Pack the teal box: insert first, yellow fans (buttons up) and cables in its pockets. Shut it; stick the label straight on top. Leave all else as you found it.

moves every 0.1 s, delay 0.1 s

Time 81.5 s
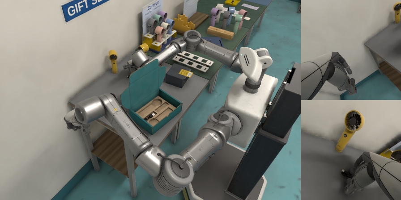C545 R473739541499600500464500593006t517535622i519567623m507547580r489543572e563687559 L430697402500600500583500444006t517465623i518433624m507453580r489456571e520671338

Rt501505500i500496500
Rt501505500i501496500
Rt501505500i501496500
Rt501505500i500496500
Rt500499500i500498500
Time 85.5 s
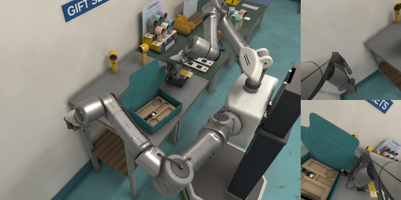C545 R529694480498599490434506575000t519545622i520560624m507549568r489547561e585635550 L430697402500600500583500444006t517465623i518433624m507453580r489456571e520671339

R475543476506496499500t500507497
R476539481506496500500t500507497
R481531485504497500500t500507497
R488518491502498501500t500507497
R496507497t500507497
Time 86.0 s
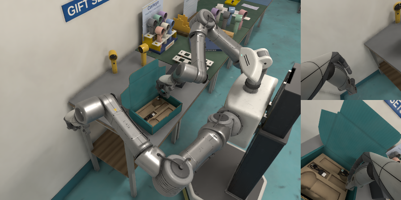C545 R518714469501600500429501570000t519545622i520561624m507549568r489547561e568644534 L430697402500600500583500444006t517465623i518433624m507453580r489456571e520671339

Rt500507497
Rt500508497
Rt500508497
R500503500t500507497
R500508500500501500500t500507497
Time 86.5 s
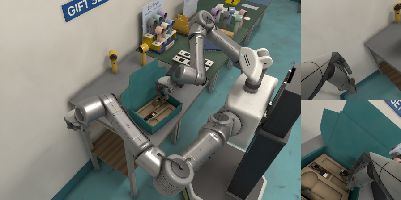C545 R517715469500600500429500570000t519545623i520561624m507549568r489547561e567645532 L430697402500600500583500444006t517465623i518433624m507453580r489456571e520671339

R501515500t500507497
R501521500500501501500t500508497
R501524500499501501500t500508497
R501523500t500507497
R502521501500501500500t500507497
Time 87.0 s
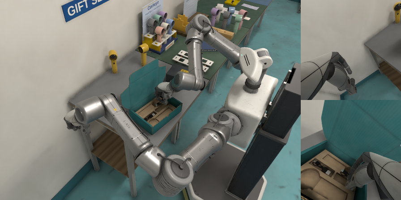C545 R517726469499600499430500571000t519545623i520561624m507549568r489547561e563651532 L430697402500600500583500444006t517465623i518433624m507453580r489456571e520671339

R502517500t500507497
R501513500t500507497
R501510500t500507497
R502506501t500507497
Rt500508497i501492496
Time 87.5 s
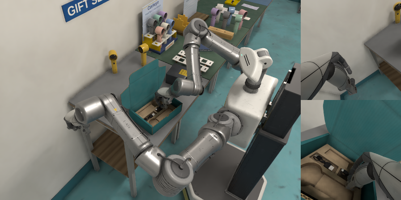C545 R517733469500600500430500572000t519545623i520560624m507549568r489547561e561655531 L430697402500600500583500444006t517465623i518433624m507453580r489456571e520671339

R501499500t500508496
Rt500509496e500498498
Rt500509496
Rt500509496
Rt500504498i500496498
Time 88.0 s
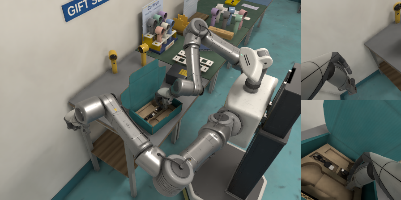C545 R517733469500600500430500572000t519545623i520560624m507549568r489547561e561654531 L430697402500600500583500444006t517465623i518433624m507453580r489456571e520671339

Rt500499500i500499500
Ri500501500
Rt500499500
Rt500499500i500502500
Rt499494500i499505500m500499505r500498504
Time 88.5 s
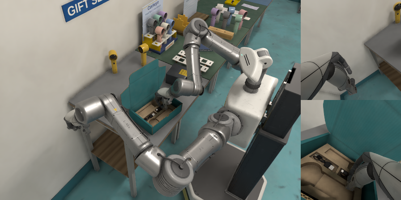C545 R517733469500600500430500572000t518544623i520561624m507549568r489547561e561654531 L430697402500600500583500444006t517465623i518433624m507453580r489456571e520671338

Rt499491499i499508500m500499506r500499506
Ri499506500m500500506r500499506
Ri499502500m500500506r500499506
Rm500499505
Rm500500502r500499503
